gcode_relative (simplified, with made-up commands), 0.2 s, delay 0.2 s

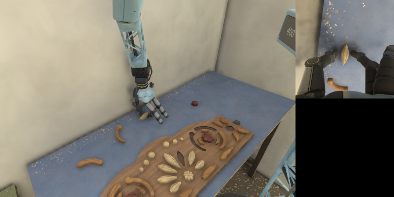R 608 -334 24, -3 0 -100, -93 38 2, 34, tips 0 -30 176, 30 122 160, 0 27 178, -30 124 157. Base. Camera 404 424 661, 19 -80 -56, -98 -21 -4

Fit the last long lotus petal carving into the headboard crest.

G91 G1 X0.0 Y0.0 Z0.0 A0.0 B0.0 C0.0 S23.6
M100 (thumb) 0.0 1.1 0.0
M100 (middle) 0.0 -2.1 0.0
